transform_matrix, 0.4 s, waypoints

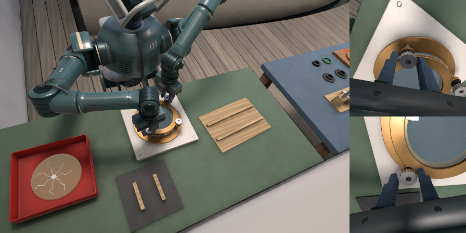R 429 -63 942, -1 1 -100, -14 99 1, 34. L 301 63 941, 1 -1 -100, 94 35 1, 34. Base. Camera 787 -193 1652, -45 30 -84, 39 91 11
right matrix: -0.990 -0.144 -0.008 0.429 -0.144 0.990 0.007 -0.063 0.007 0.008 -1.000 0.942; gripper: 0.034
left matrix: -0.354 0.935 0.013 0.301 0.935 0.354 -0.006 0.063 -0.011 0.010 -1.000 0.941; gripper: 0.034
base: 0.000 0.000 0.000

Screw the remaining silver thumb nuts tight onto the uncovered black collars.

right matrix: -0.917 0.399 -0.010 0.429 0.399 0.917 0.008 -0.063 0.012 0.004 -1.000 0.942; gripper: 0.019
left matrix: 0.200 0.980 0.007 0.301 0.980 -0.200 -0.007 0.063 -0.005 0.008 -1.000 0.941; gripper: 0.019
